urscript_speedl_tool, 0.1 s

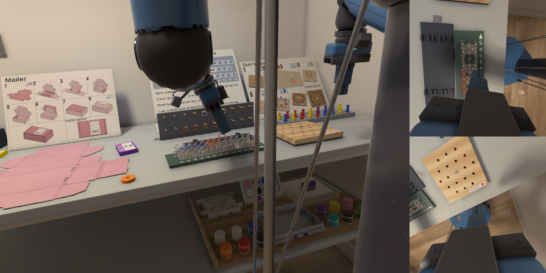R 374 87 650, 1 99 14, 100 0 -2, 2. L 44 170 637, 38 93 1, 10 -3 -99, 1. Base. Camera 250, -2 28 96, 100 8 0

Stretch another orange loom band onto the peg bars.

speedl(in_tool([0.000, 0.000, 0.000, 0.00, 0.00, 0.00]), a=5) # right
rq_move(239) # right
speedl(in_tool([-0.005, -0.006, 0.001, 0.27, -0.21, -0.71]), a=5) # left
rq_move(241) # left
set_base([0.000, 0.000, 0.00])
